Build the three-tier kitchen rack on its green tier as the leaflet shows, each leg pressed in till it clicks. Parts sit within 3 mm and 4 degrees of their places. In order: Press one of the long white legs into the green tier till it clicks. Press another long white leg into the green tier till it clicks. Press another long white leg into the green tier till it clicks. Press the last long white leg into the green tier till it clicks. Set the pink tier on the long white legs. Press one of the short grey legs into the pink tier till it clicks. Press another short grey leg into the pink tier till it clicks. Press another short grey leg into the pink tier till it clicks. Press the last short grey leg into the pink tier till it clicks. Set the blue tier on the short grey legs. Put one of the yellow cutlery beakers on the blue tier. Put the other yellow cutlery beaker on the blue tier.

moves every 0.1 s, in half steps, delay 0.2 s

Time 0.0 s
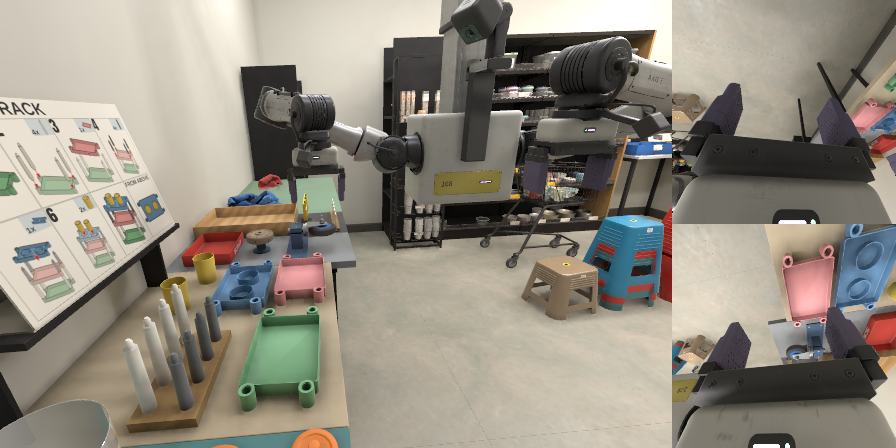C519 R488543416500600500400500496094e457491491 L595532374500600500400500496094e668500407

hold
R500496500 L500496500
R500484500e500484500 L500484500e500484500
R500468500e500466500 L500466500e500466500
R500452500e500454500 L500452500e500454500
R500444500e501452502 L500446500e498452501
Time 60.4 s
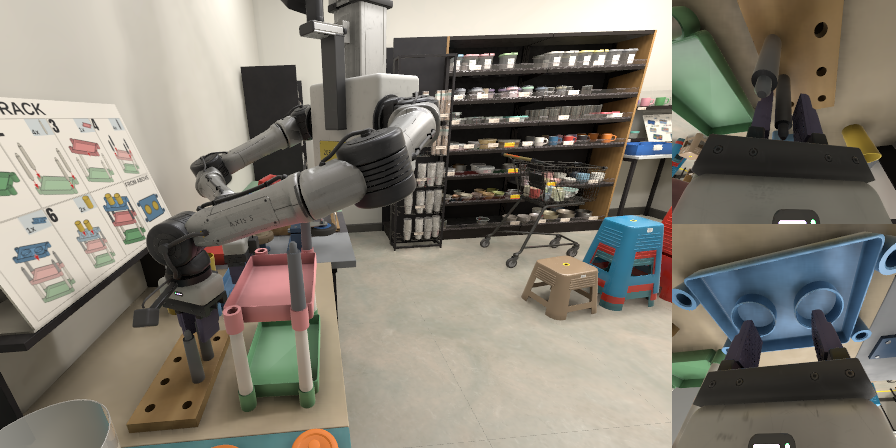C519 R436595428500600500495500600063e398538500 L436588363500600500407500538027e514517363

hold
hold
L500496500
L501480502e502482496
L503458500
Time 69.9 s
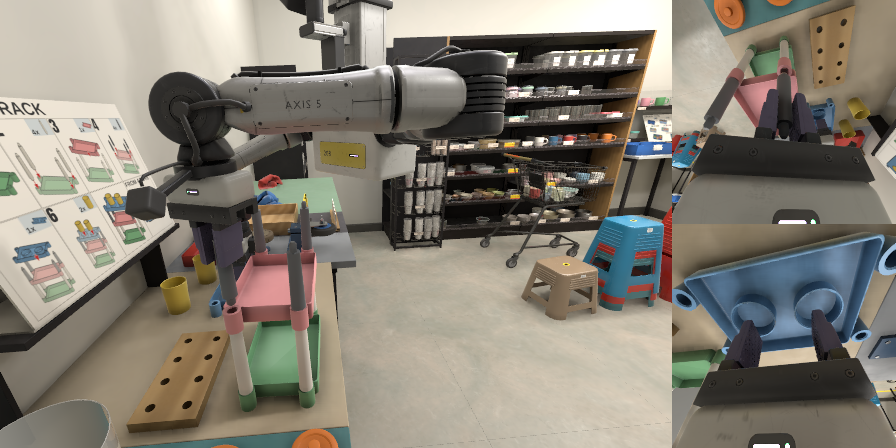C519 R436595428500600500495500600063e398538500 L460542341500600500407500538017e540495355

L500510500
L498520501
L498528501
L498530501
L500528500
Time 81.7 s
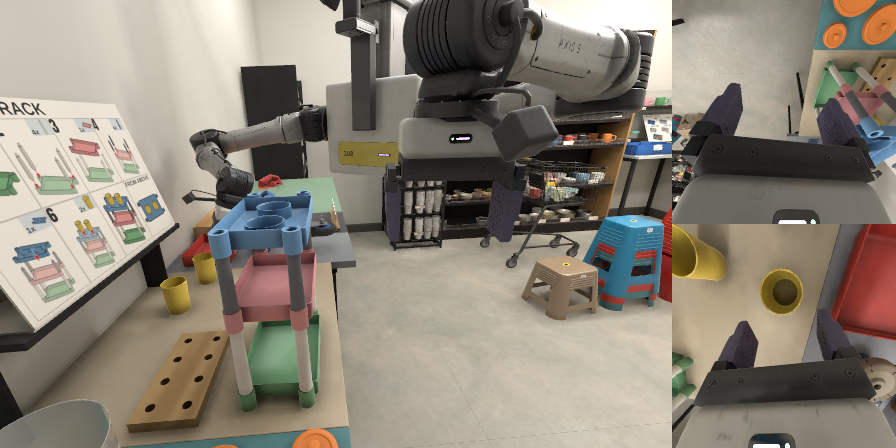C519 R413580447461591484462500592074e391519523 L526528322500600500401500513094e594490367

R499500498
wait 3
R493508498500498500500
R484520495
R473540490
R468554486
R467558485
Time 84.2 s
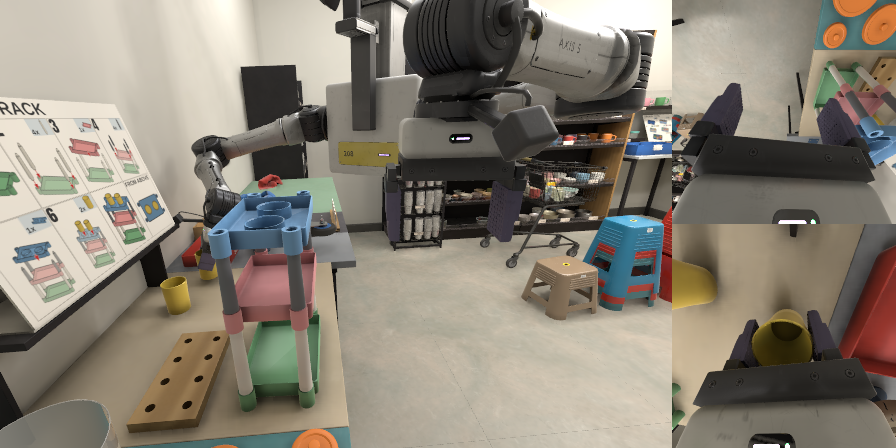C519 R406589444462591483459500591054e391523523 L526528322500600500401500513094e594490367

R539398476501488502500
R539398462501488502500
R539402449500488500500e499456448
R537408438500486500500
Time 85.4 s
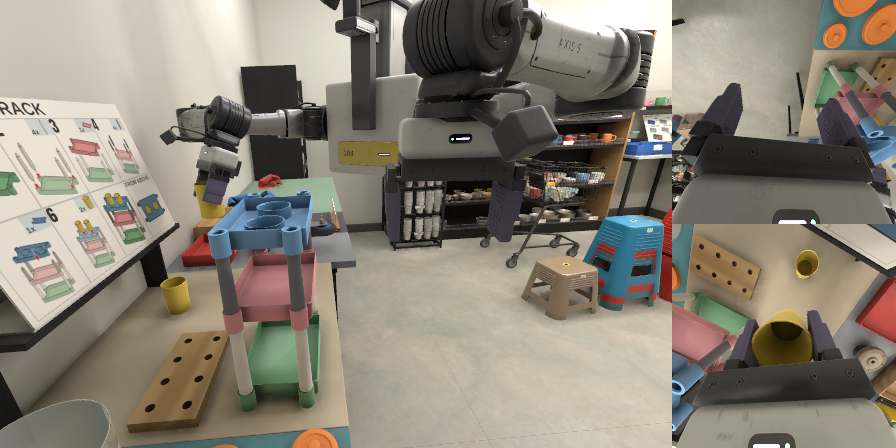C519 R428537410467591474437500578054e396501492 L526529322500600500401500513094e594490367

R546450407500488500500
R550456406500486500500
R555460405497486500500e563472424
R560468406497488500500
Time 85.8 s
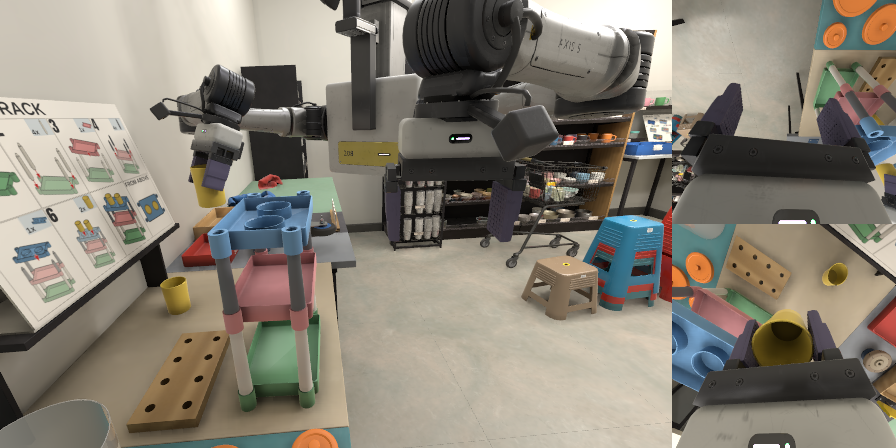C519 R439525388470591471429499571054e409493470 L526528322500600500401500513094e594490367

R564472408498488501500
R573482410498486501500
R578488413498486501500
R582500423498488501500
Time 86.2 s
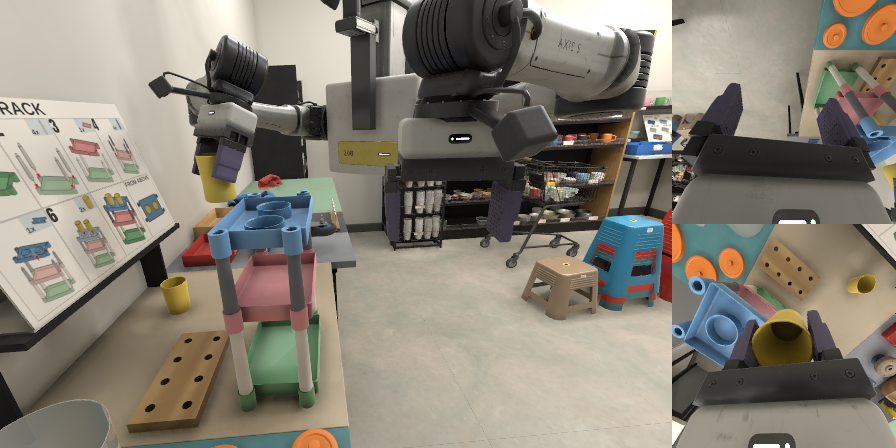C519 R450520372472591468424500565054e420490458 L525528322500600500401500513094e594490367

R583510434498488501500e585500450
R567518456499490498500
R544520475499494498500
R517516490
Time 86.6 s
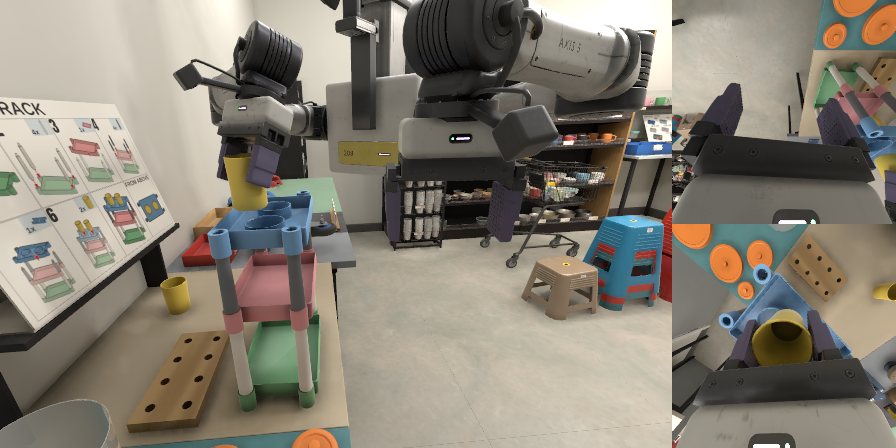C519 R468521356476591466418500557054e442490444 L526528322500600500401500513094e594490367

hold
hold
R500500500
hold
hold
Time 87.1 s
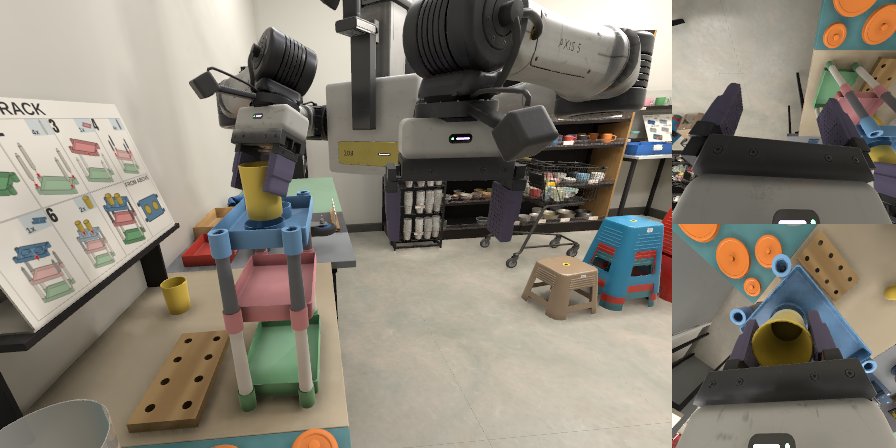C519 R471523355476591465417500556054e444491443 L526528322500600500401500513094e594490367

R497506500
R496512498
R496522498
R499528498
R500530500
R500524500
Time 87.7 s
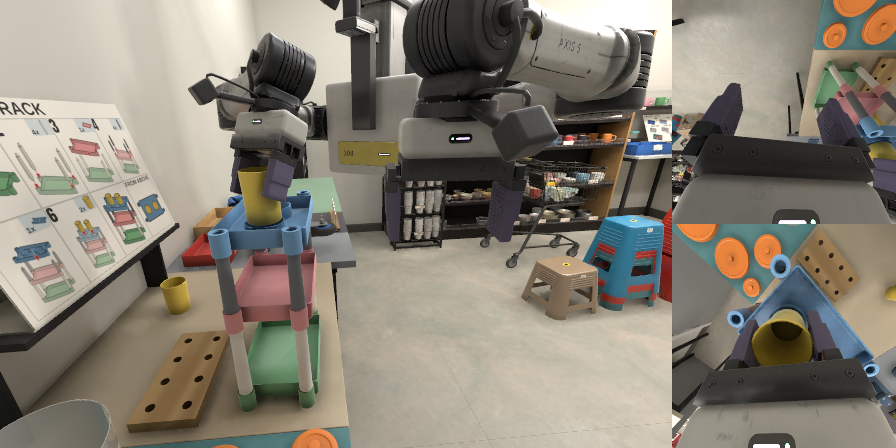C519 R470526354476591465417500557054e444493442 L526528322500600500401500513094e594490367

R500514500
hold
hold
R501502502500498500514
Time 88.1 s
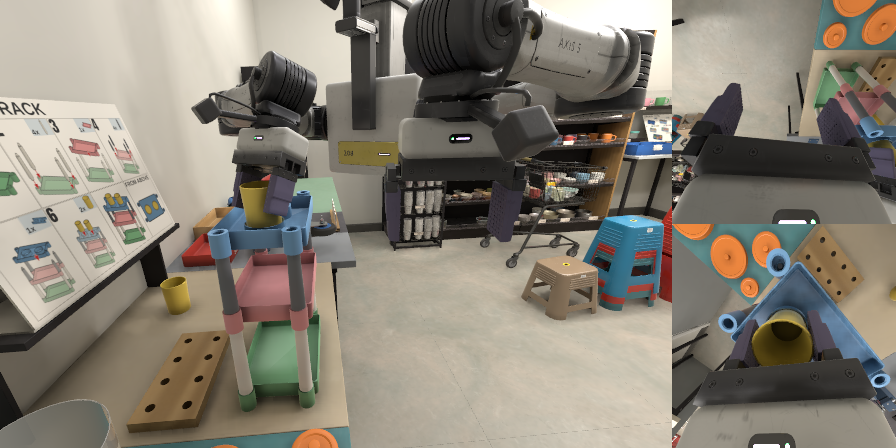C519 R470530354476591465418500557054e443495442 L526528322500600500401500513094e594490367

hold
R500502500
hold
hold
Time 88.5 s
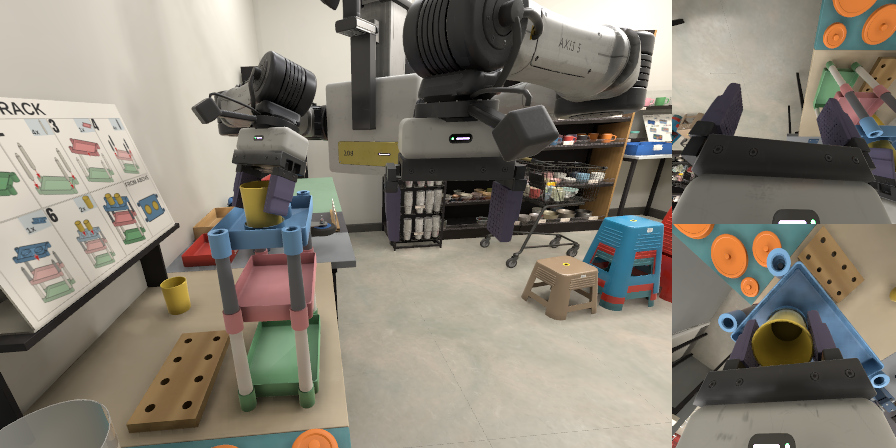C519 R470530354477591465417500556057e443495443 L526528322500600500401500513094e594490367

hold
hold
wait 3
R500496500
R500482500
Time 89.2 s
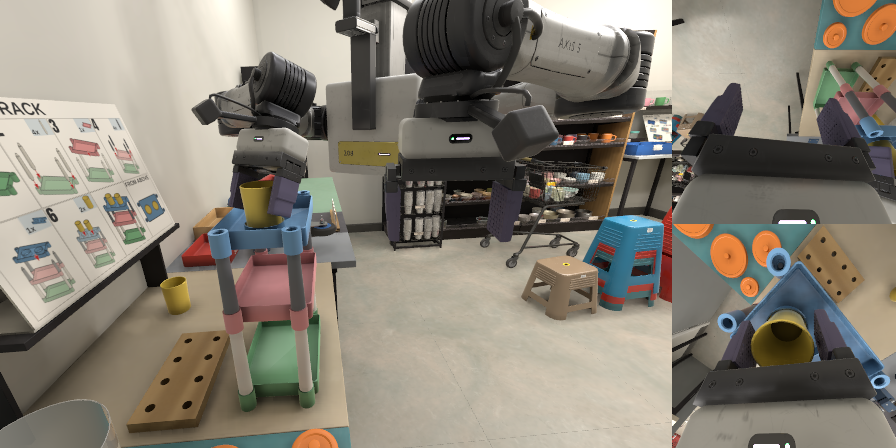C519 R470530354477591465417500556068e443495442 L526528322500600500401500513094e594490367

R500462500
R500442500500502500500
R495434504e505458504
R477442522500506500500
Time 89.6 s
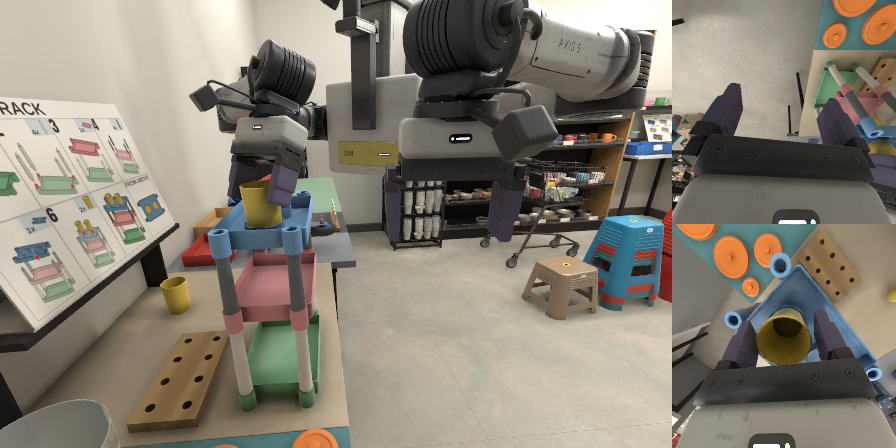C519 R470523354477591465417500556068e444492442 L526528322500600500401500513094e594490367

R453462544501510502506
R434486566500514500500
R426502579500514500500
R423518588500516500500e405506567
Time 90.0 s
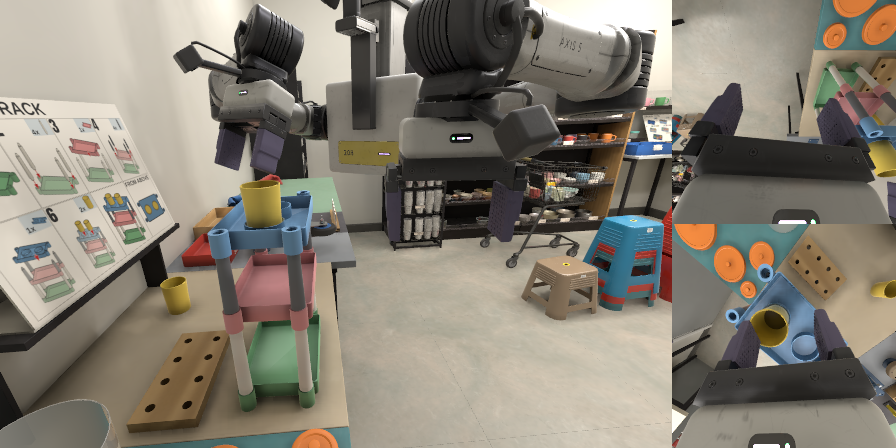C519 R462514362474591466421500561068e435487448 L525528322500600500401500513094e594490367

R427528590500516500500
R432536590502516499500
R436542592503516500500
R440548591503516500500
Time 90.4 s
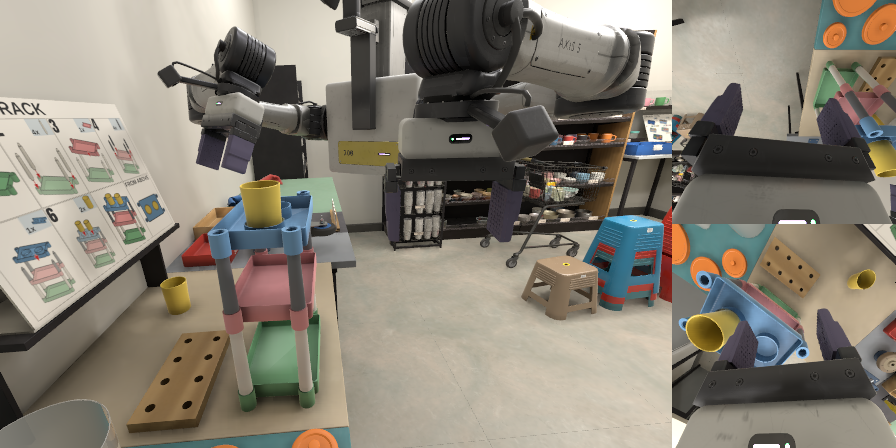C519 R447519380471590469428500569074e417489462 L525528322500600500401500513094e594490367

R443556589502516499500e440526574
R447566583502516499500
R448572578500516500500
R451580568500516500500
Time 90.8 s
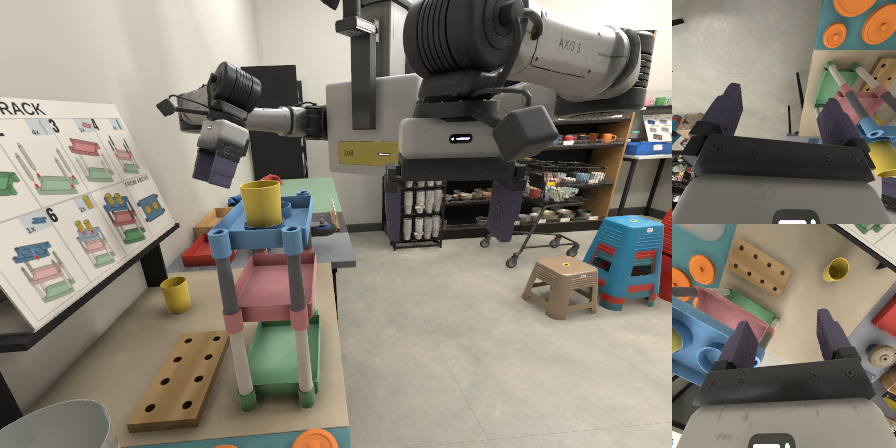C519 R436530398467591473436500577074e404495478 L526528322500600500401500513094e594490367

R452586560500516500500
R451594548502516499500
R451598538503516500500e482542543
R451600524500516500500
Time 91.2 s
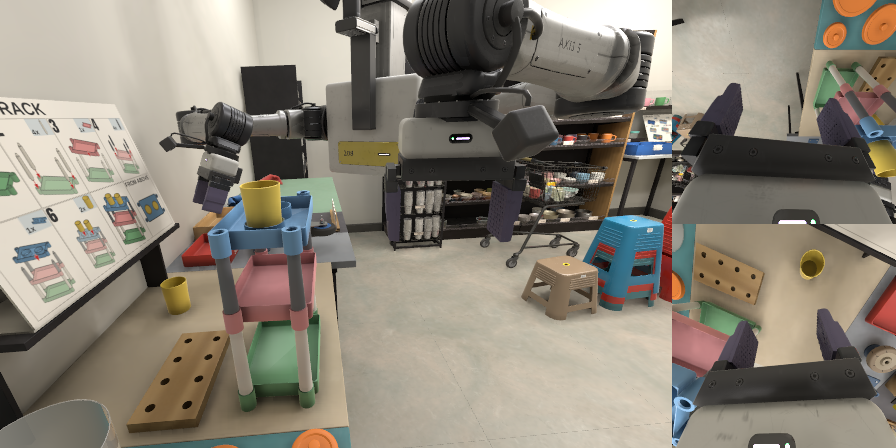C519 R427545410465590476444500583074e398503488 L526528322500600500401500513094e594490367

R448600511500516500500
R448602501500516500500
R448594493500514500500
R460572492500510500500e506530495
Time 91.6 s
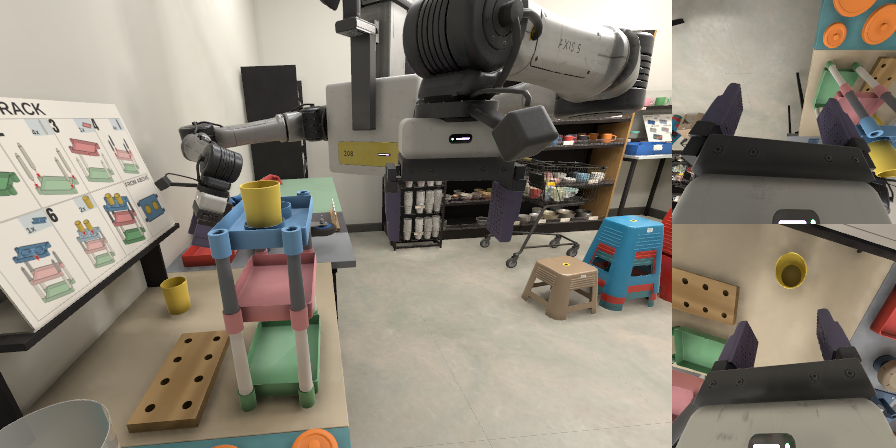C519 R415568414462591481456500590074e396515495 L526528322500600500401500513094e594490367

R471550491500508500500
R487524492
hold
hold
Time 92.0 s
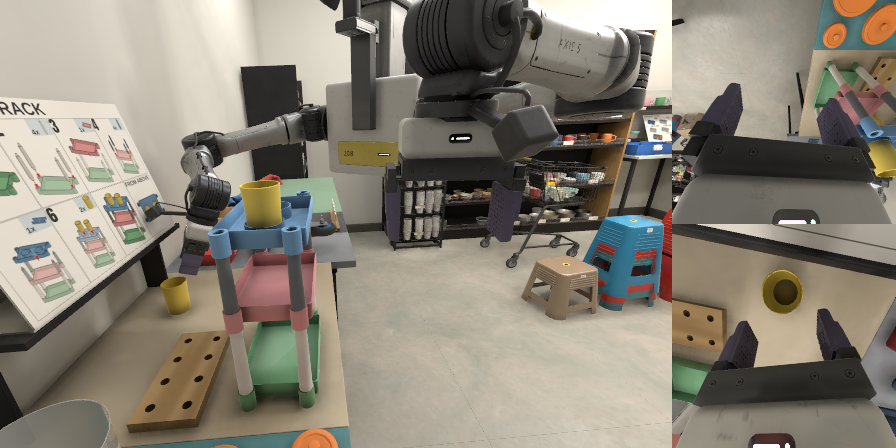C519 R408580413461591484461500592074e397520495 L525528322500600500401500513094e594490367

R500498500
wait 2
R494508499
R486522498
R475542493
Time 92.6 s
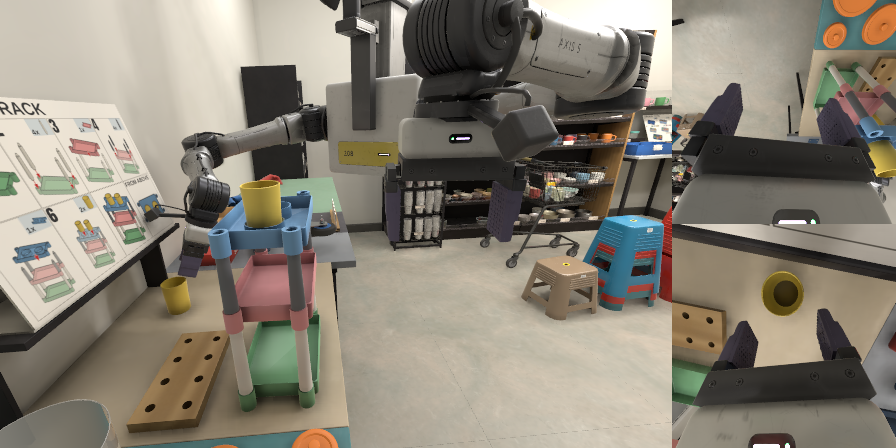C519 R408580413461591484461500592074e397521494 L526528322500600500401500513094e594490367

R468554486
R467558485
R469552488498502501490
R476538491e507510492
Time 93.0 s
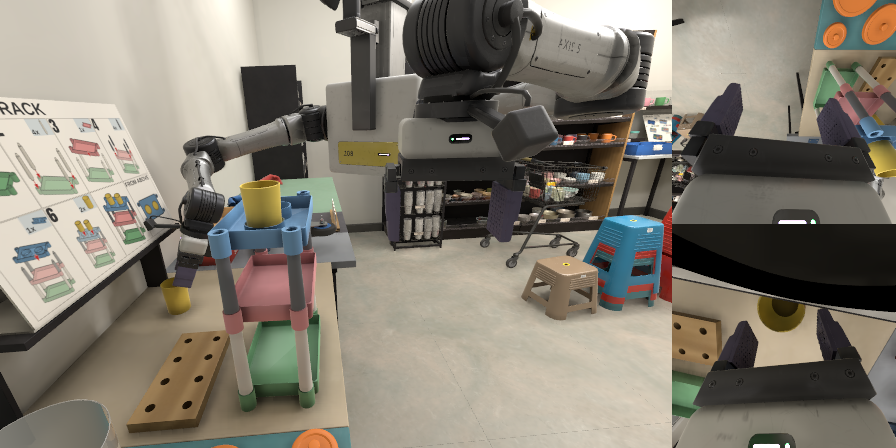C519 R404587411461591484461500592074e398524494 L526529322500600500401500513094e594490367

R484526495e506506491
R492512496
hold
R500500500
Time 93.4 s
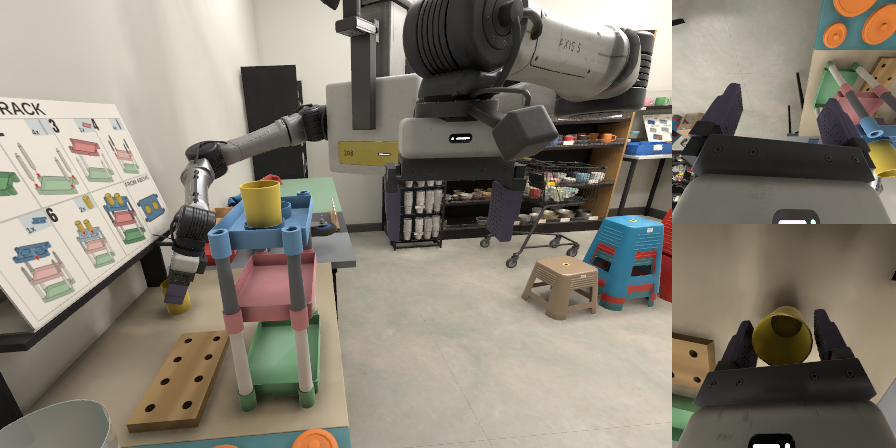C519 R398596409461590484462500592064e400528492 L525528322500600500401500513094e594490367

R500500500500498500478
hold
R498500501500500500500
hold
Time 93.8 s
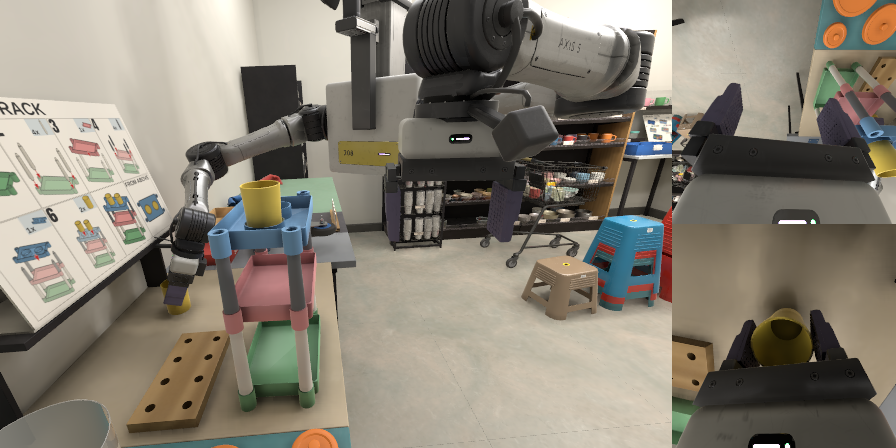C519 R398596409461590483461500592056e400528492 L526528322500600500401500513094e594490367

R500498500
R508484501
R519464506500498500500
R530436510500494500500
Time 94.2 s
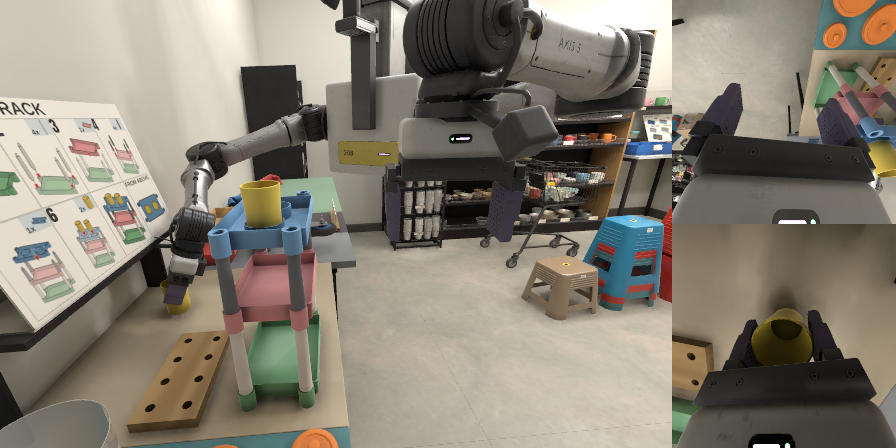C519 R398596409461591484461500592055e400528492 L526528322500600500401500513094e594490367

R539416513500492500500
R547400510500490500500e486450508
R550398508502490499500e490446500
R552398504502490499500e494446495
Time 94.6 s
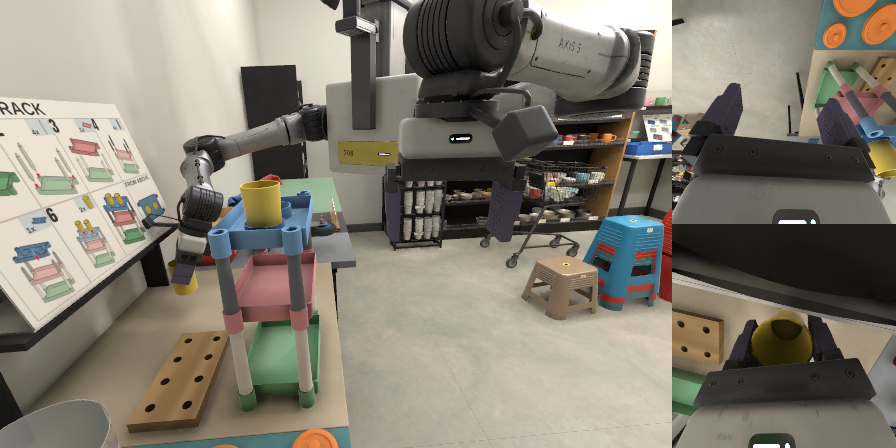C519 R405582411461590481457501590055e397523494 L526528322500600500401500513094e594490367

R554400500500490500500
R556400496500490500500
R557398490500488500500
R559402482502488499500
